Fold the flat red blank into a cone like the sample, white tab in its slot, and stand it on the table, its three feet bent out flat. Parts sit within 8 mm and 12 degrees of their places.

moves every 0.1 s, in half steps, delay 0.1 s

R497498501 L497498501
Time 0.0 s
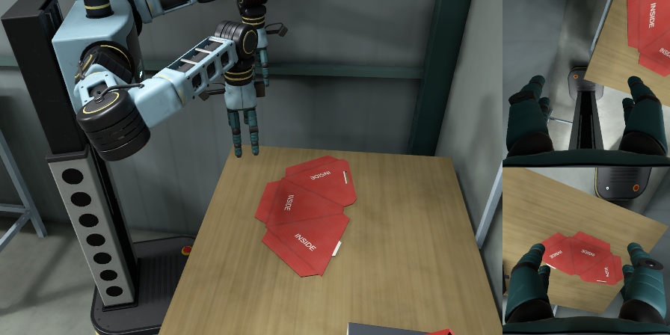C536 R487632462500600500485500599111t519434631i519566631m481566631r481434631e438590405 L495631542500600500516500401111t519566631i519434631m481434631r481566631e459586609

B499498496
B498493486
B495487472
B492480458
L496498494 B489475446
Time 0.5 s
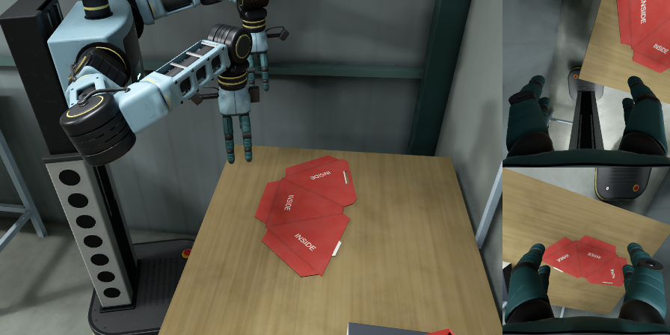C536 R483632453500600500490500600111t519434631i519566631m481566631r481434631e432590400 L495631532500600500510500400111t519566631i519434631m481434631r481566631e461586603

B488470437
R496500498 B486467430
B485466427
B484466425
B485466427
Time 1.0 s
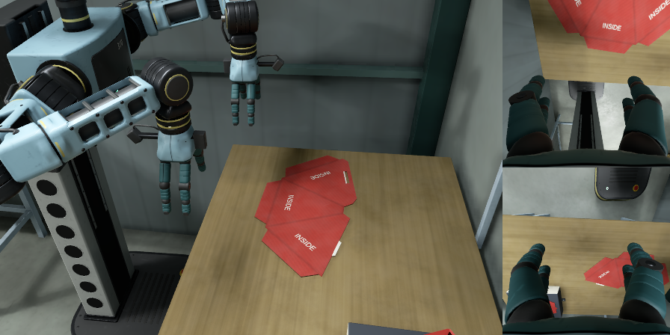C536 R453633410500600500518500598111t519434631i519566631m481566631r481434631e387590372 L486631482500600500482500402111t519566631i519434631m481434631r481566631e474586558

B486468432
B488472440
B490477449
L501500507 B493482461
B496488475
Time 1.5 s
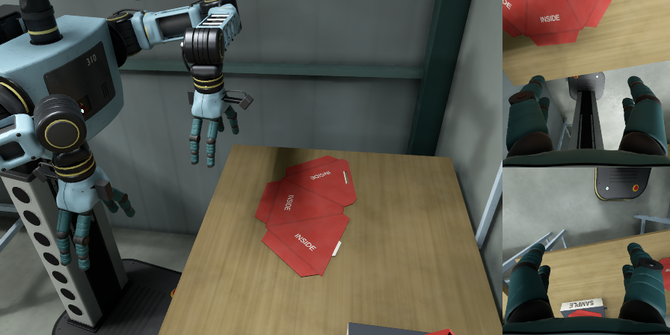C536 R424633385500600501537500593111t519434631i519566631m481566631r481434631e356590362 L471631450500600501463501407111t519566631i519434631m481434631r481566631e475586529

B498495489
hold
hold
hold
hold
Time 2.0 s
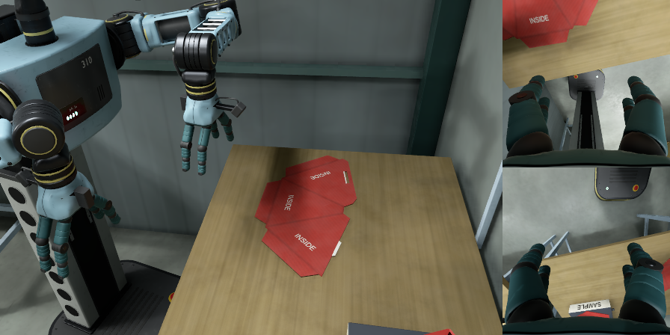C536 R420632383500600500540500592111t519434631i519566631m481566631r481434631e348590360 L469631446500600500460500408111t519566631i519434631m481434631r481566631e474586521

hold
hold
hold
hold
L497500501
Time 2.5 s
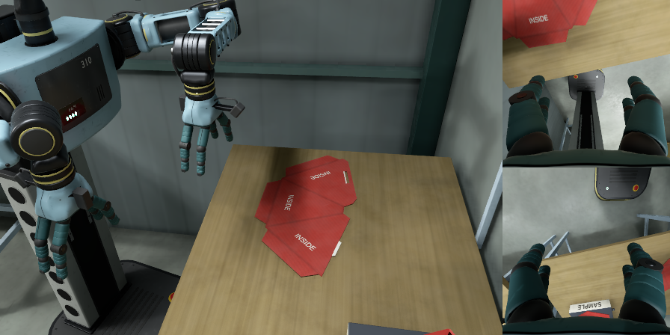C536 R420633382500600500540500592111t519434631i519566631m481566631r481434631e347590360 L469631445500600500460500408111t519566631i519434631m481434631r481566631e474586521

L494504489494494504500
L487510468484486513500
L479518438469472526500
L472522407455456539500e504544495
L470520378441440555500e504558495
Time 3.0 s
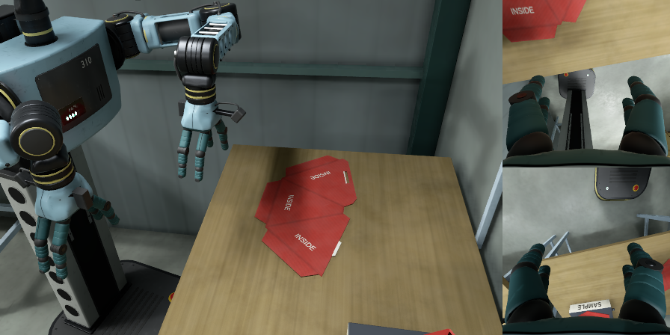C536 R420633382500600500540500592111t519434631i519566631m481566631r481434631e347590360 L467633439492599490469488406111t519566631i519434631m481434631r481566631e474588520

L473508355432422573500
L488492340424406589500
L519474336422392606500
L559462347422382621500e488610502
L606460371423376632500e481612505
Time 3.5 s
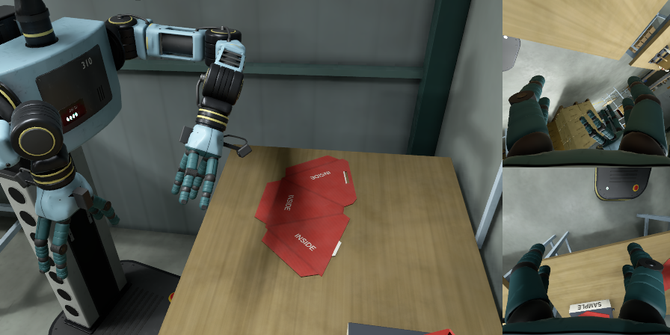C536 R420632382500600500540500592111t519434631i519566631m481566631r481434631e348590360 L463633407466569436541450424111t519566631i519434631m481434631r481566631e475603519

L651472408424372641500e475612509
L690494453424372641500e467614512
L713524501425376638500
L718556546427382628500
L702584583432390612500e455592513
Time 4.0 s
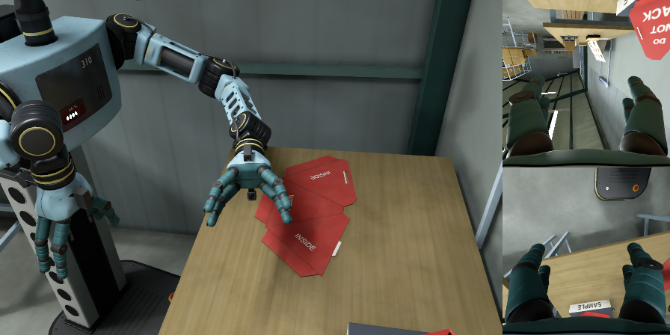C536 R420632382500600500540500592111t519434631i519566631m481566631r481434631e347590360 L496628392506507400600508506111t519566631i519434631m481434631r481566631e470624520

L674602606439400596500e456580511
L641604613447414577500e460564511
L603594605458430558500e466550507
L568572584470448539500e474534504
L540544554482468523500
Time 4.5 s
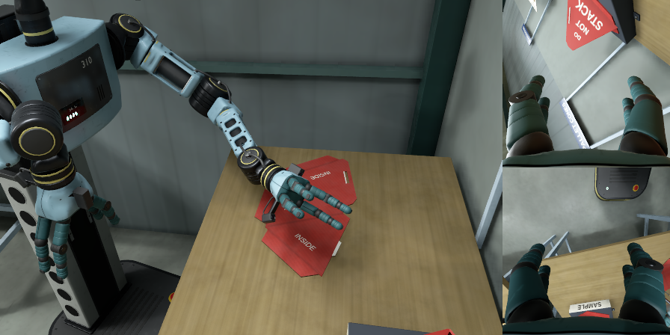C536 R420632382500600500540500592111t519434631i519566631m481566631r481434631e347590360 L528646410562493422560568542111t519566631i519434631m481434631r481566631e462639523

L518522529
hold
hold
hold
hold
hold
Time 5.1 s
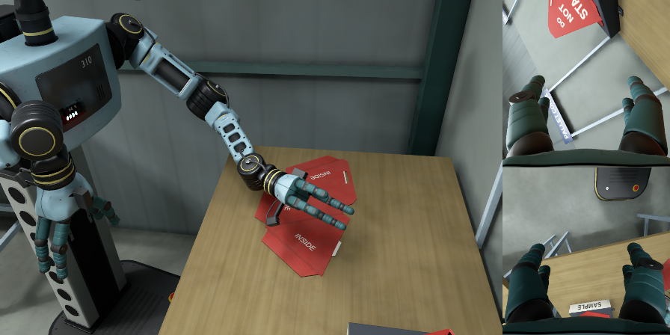C536 R420633382500600500540500592111t519434631i519566631m481566631r481434631e347590360 L531651415570494429551574544111t519566631i519434631m481434631r481566631e460642523

hold
L498496504
L498496506
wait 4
R505498518504506502500t500512500i500488500m500488500r500512500 L492502508491498505500
R514498534508510501500 L487506514484496511500
